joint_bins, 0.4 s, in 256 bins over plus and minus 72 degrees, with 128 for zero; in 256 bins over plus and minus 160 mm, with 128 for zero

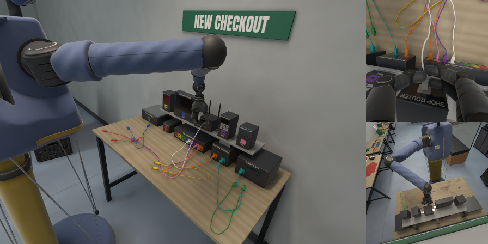R joints 103 48 -120 99 -73 -3 48, 785 -419 208, 7 -14 -99, -1 99 -14, 0, tips 0 -12 158, 15 3 160, -15 14 161. Torso joints 830. Base. Camera -145 -1050 787, 68 58 -45, 67 -74 6

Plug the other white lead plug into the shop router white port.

128 129 128 131 127 127 130 39 128 99 140 128 160 136 128 155 136 128 128 128 128
